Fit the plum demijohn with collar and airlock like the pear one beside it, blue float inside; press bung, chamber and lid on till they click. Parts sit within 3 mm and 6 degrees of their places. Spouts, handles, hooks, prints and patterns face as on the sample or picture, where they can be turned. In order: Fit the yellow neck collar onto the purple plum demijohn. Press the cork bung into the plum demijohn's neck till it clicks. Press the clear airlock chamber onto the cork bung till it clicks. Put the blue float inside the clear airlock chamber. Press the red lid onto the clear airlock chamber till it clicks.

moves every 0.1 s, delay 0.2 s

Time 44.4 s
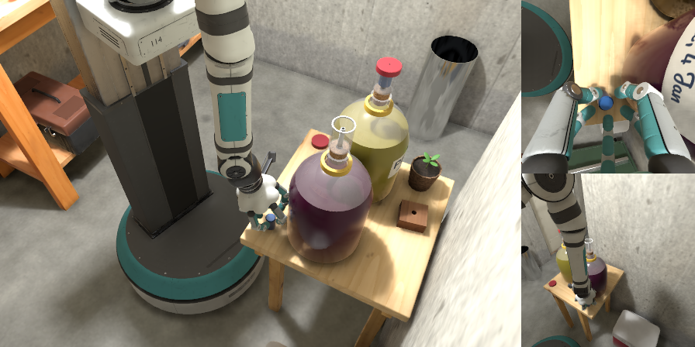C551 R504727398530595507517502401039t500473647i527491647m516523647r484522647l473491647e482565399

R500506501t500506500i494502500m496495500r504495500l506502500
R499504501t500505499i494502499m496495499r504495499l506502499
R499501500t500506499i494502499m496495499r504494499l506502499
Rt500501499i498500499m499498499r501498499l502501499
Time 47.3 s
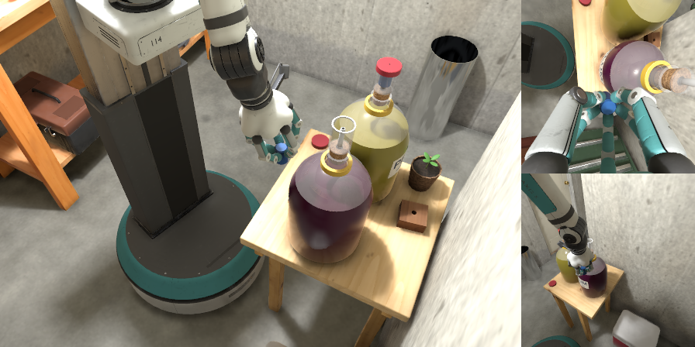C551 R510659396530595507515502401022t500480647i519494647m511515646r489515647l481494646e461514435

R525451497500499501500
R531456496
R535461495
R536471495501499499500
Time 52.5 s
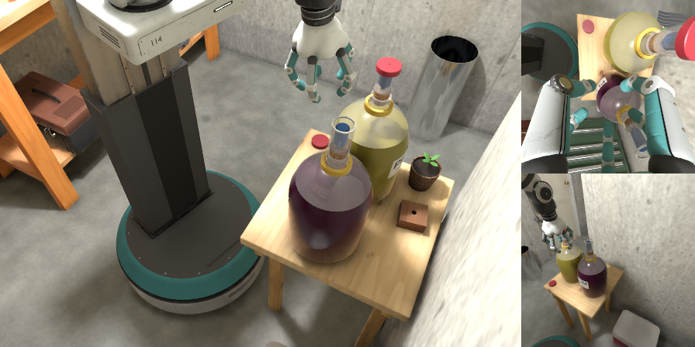C551 R532646428516599497519494402070t500457647i541487646m525535646r475535647l460487647e460507458

R499539538499498502500
R499540536500499502500
R500542534500499502500
R501543532500499502500
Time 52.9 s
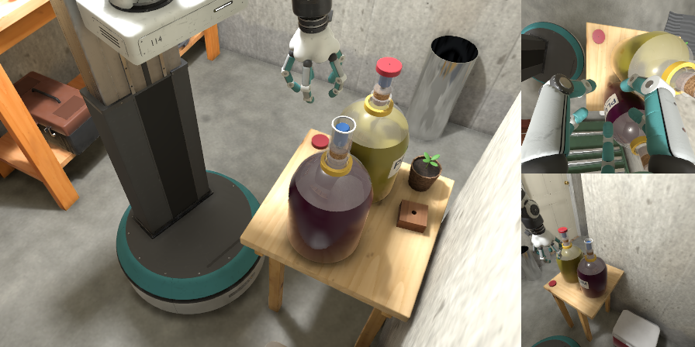C551 R531662445512599495522492403070t500457647i541487646m525535646r474535647l459487647e472511460

R503544531500499503500
R504545529500499503500
R505547526501499502500
R507548522501500502500
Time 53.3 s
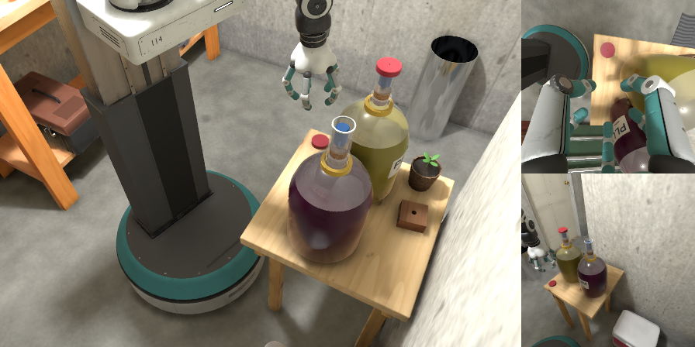C551 R533682458508600495524493403070t500457647i541487646m525535646r474535647l459487647e490522464

R509549518501500503500
R511550515502501503500
R512551511503501503500
R513549507503501503500
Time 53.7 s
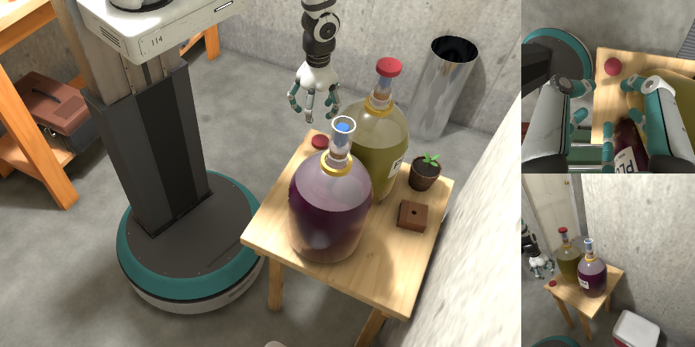C551 R537703467503600496524495403070t500457647i541487646m525535646r474535647l459487647e508539469

R512544504502501502500
R509536502501501501500
R504526501
R501516501501500500500
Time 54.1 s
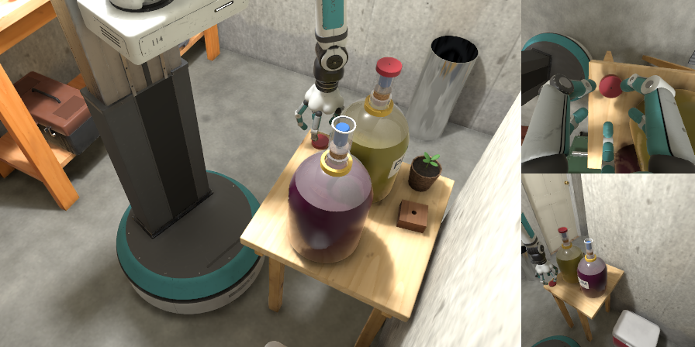C551 R542724470498600499523499403070t500457647i541487646m525535646r474535647l459487647e519560470

R500507500
hold
R499499500
hold
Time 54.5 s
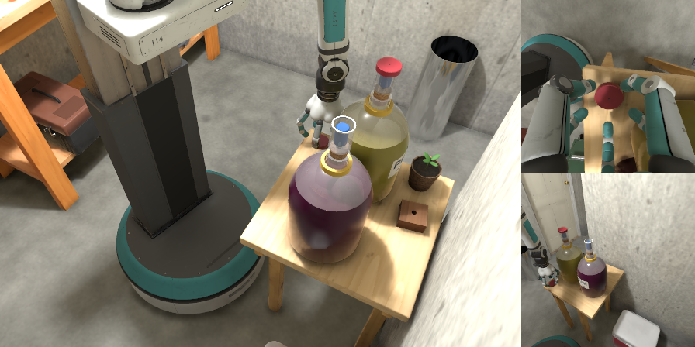C551 R544730470498600500522500403070t500457647i541487646m525535646r474535647l459487647e522568470

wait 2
R499505500t500503500i497501500m498497500r502497500l503501500
R499510501t500505500i496501500m497496500r503496500l505502500
R499511501t500505500i496501500r503496500
R500509500t500505500i496501500m498496500r503496500l505501500
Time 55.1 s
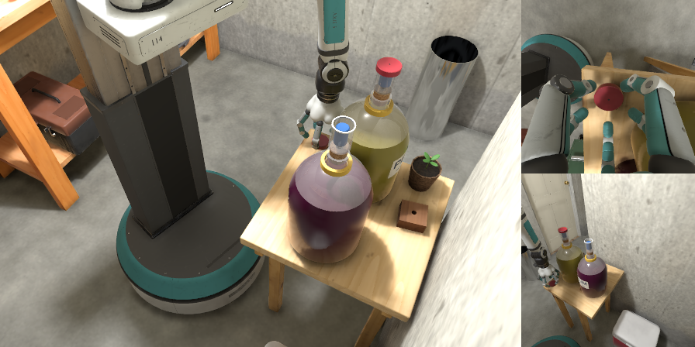C551 R543732471498600500522500403067t500459647i540487646m524534646r475534647l461487646e522569470

R500507500t500505500i496501500m498496500r503496500l505501500
R499505500t500505500i496501500m497496500r503496500l505501500
Rt500505500i496501500m497497500r503496500l504502500
R499500500t500505500i496502500m497497500r503496500l504502500
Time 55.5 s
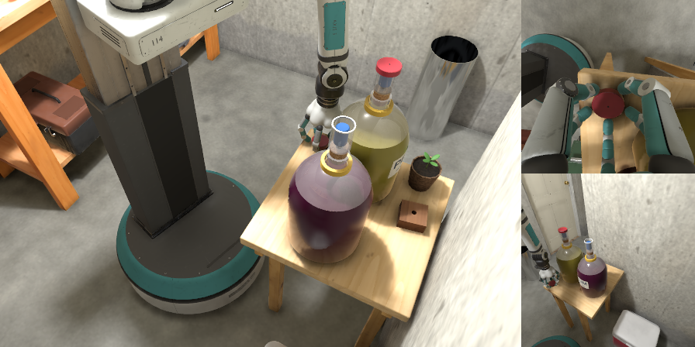C551 R544736471498600500522500403055t500466647i535489646m521529646r479529647l467489647e523573470

Rt500499500i496502500m500501500r500499500l505502500
Rt500499500i496502500l500500499
Rt500504499i497501499m497496499r503496499l504501499
Rt500508498i492502497m494491497r506491497l509503497
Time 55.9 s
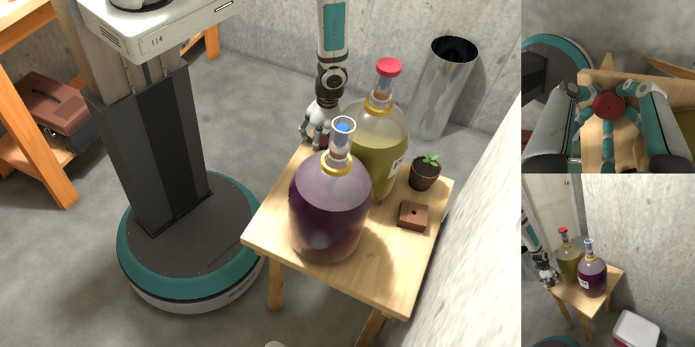C551 R544736471498600500522500403052t500468647i532490647m520528647r480528647l470490647e523574470

Rt500508497i491503496m494491496r507490496l510503496
hold
Rm494492497l509503496
Rr506492496
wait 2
R499493500
R497485499
R494474498499500500500
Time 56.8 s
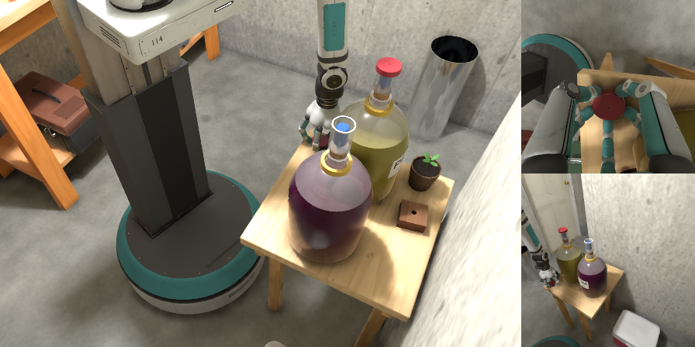C551 R544736471498600500522500403048t500469646i531490646m519527646r481526647l470490646e523574470

R489466497499500499500
R485457495499500499500
R482451492498500499500
R481448488498499499500
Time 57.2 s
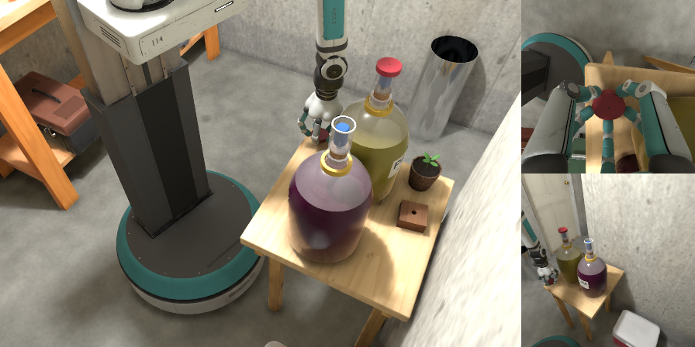C551 R542727470499600499523499403048t500469646i531490646m519527647r481526647l470490646e521564470

R482448485498499499500
R485448482
R487449480499500500500
R490450476
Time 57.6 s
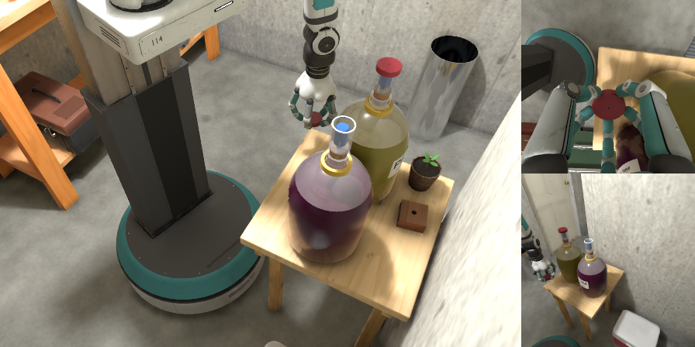C551 R534705465501600496523496403048t500469646i531490646m519527647r481526647l470490646e511543468

R492451474499500500500
R495452471
R497454469
R499455467500501501500
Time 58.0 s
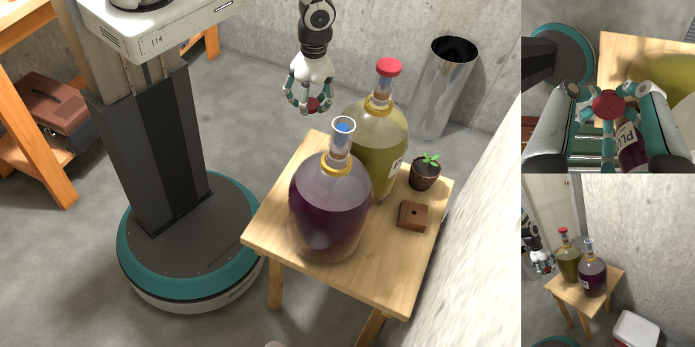C551 R530684455501600495523495403048t500469646i531490646m519527647r481526647l470490646e494525462

R500455466
R502457464
R503458463
R504460461500500501500
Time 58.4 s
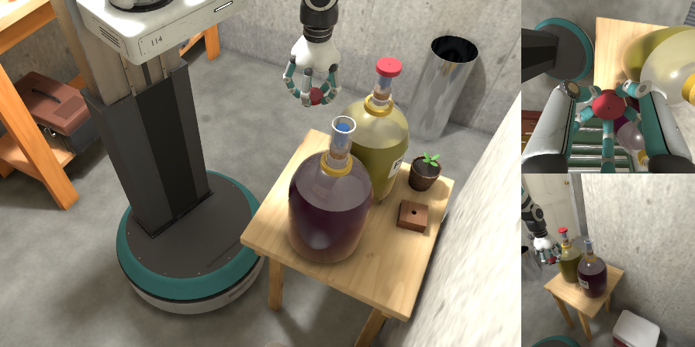C551 R530664442501600496523496403048t500469646i531490646m519527647r481526647l470490646e478514458

R505462459
R507465457501501501500
R508467455
R508472453501500502500
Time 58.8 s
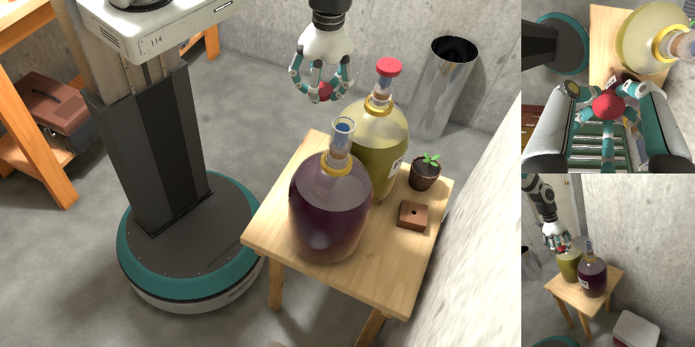C551 R531647425500600496523496403048t500469646i531490646m519527647r481526647l470490646e467510456

R509477452
R509485455501500501500
R507493462
R504501475501500500500
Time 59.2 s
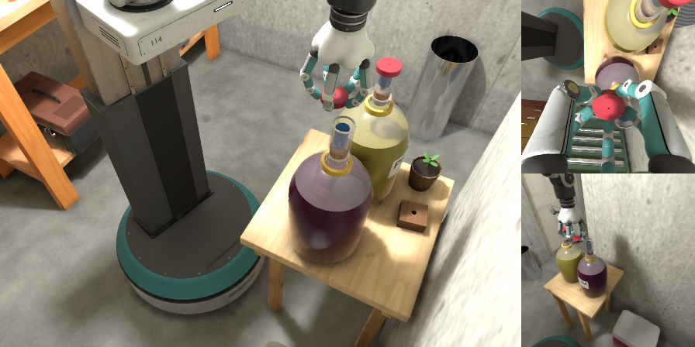C551 R535635405498600498522499403048t500469646i531490646m519527647r481526647l470490646e467511450

R502505487
R500504495i492504497m495491496r505491496
R498501499499500500500
R498499500
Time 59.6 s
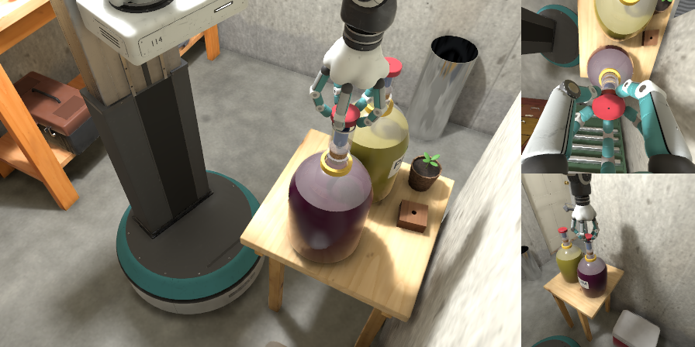C551 R538634393498600500522501403048t500469646i531490646m519527647r481526647l470490646e471515444

hold
hold
hold
hold
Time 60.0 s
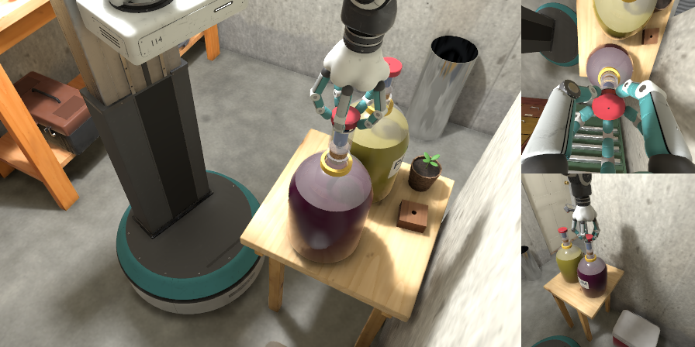C551 R538635393498600499522500402048t500469646i531490646m520527646r481526646l470490646e471515443

R498503500
R498506500
R498506500501500499500
R498504500
R498506500500500500500
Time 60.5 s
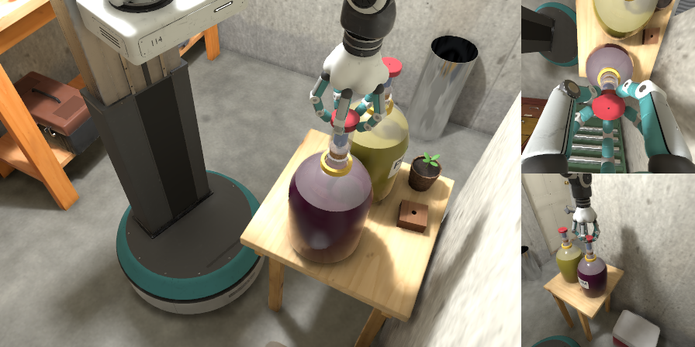C551 R538637393498600500522500403048t500469646i531490646m520527646r481526646l470490646e472515443

R498508500
Rm494492497r506492497l509503497
hold
hold
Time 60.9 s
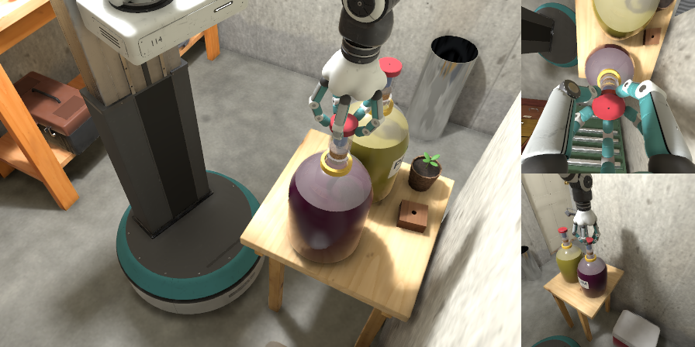C551 R538640393498600500522501403048t500469646i531490646m520527646r481526646l470490646e473516442

hold
R499499500500499500500t500504499i496501499m497495499r503496499l505502499
R499499500500498500500t500499500i499500500m500499500r500499500l501500500
Ri501500500m500501500r500501500l499500500
Rm500501500r500501500
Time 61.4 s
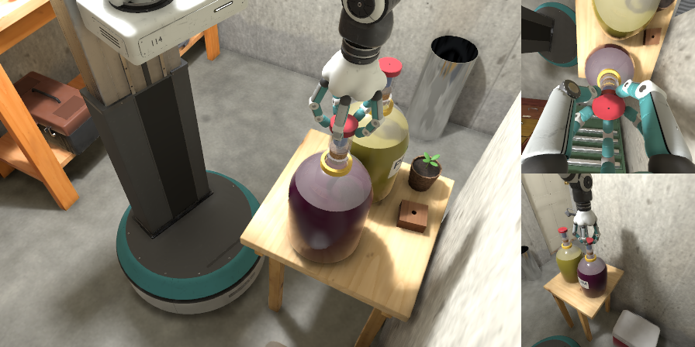C551 R538640393498600500523500403049t500469647i531490646m520528647r480527647l470490647e473516442

Rt500499500i501500500m501501500r500501500
Ri501500500r499501500l499500500
R498495500t500497500i503499500m502503500r498503500l496499500
R498491500500501500500
R498489500t500497500m501501500r499501500
R498490500500501500500
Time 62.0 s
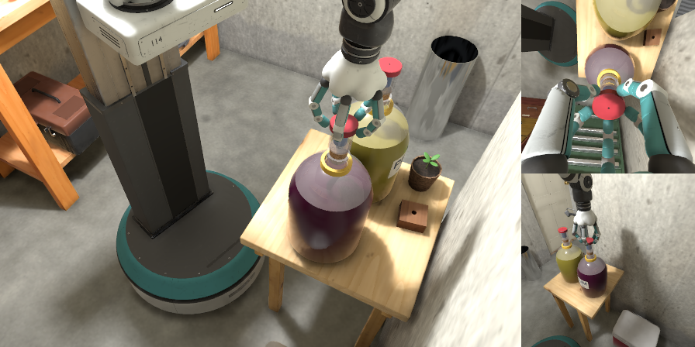C551 R538639393498600500524500403055t500466647i533490647m521530647r479529647l468489647e473516442

R499493500m500499500
hold
hold
hold
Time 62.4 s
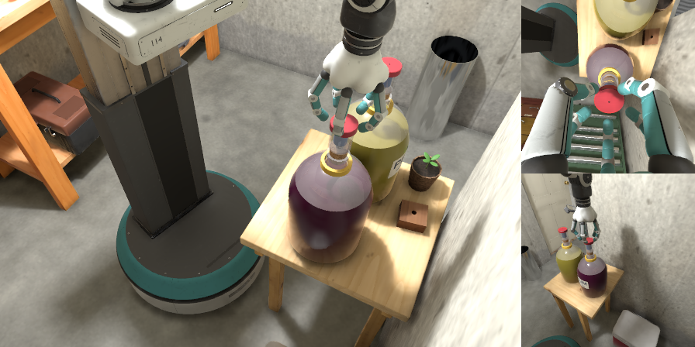C551 R538636393498600500523500403059t500463647i535489647m522531647r478530647l465489647e472515443

R498499500500500499500t500504500i496501500m498497500r503496499l504501500
Rt500508500i493502500m496494500r505493499l507502500
Rt500510500i490503500m494492500r507491500l510503500
Rt500511500i490503500m493491500r507491500l511504500
